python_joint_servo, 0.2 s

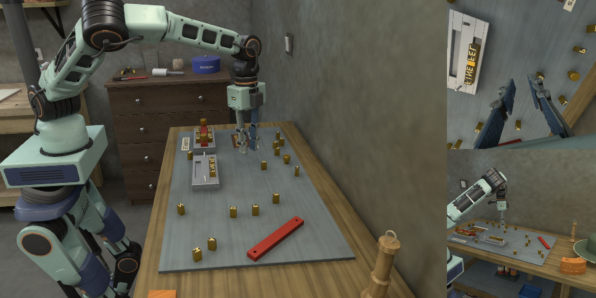R joints 45 52 66 88 -52 73 -95, 579 -57 98, 3 -5 -100, 83 56 0, 28. Torso joints 415. Base. Camera 460 -929 517, 5 90 -44, 100 -7 -3
arm.servo_j([0.782, 0.904, 1.153, 1.538, -0.909, 1.266, -1.654])
arm.gripper.move(0.028)
torso.move(0.415)
base.move(0.000, 0.000, 0.000)

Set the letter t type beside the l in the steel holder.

arm.servo_j([0.698, 1.019, 1.146, 1.314, -1.001, 1.312, -2.063])
